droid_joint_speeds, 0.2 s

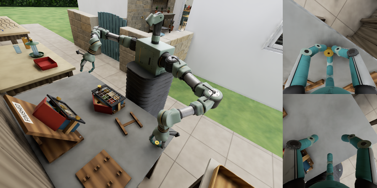R joints 102 61 -99 127 -142 98 1, 496 -307 174, 46 -10 -88, -73 -61 -31, 70, tips 0 -43 147, 37 22 147, -37 22 147. L joints 74 80 -88 103 -123 92 69, 392 496 25, 0 0 -100, 29 96 0, 19, tips 0 14 146, 16 -9 146, -18 -11 146. Torso joints 348. Base. Camera 797 694 738, -56 -54 -63, -76 64 11

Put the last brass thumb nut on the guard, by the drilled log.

[0.00, 0.00, 0.00, 0.00, 0.00, 0.00, 0.00, 0.50, 0.000, 0.000, 0.000, 0.000, 0.000, 0.000, 0.000, 0.000, 0.000, 0.26, -0.12, 0.17, 0.46, -0.17, 0.58, 0.43, 0.97, 0.000, 0.000, 0.000, 0.000, 0.000, 0.000, 0.000, 0.000, 0.000, 0.000, 0.000, 0.000, 0.00]
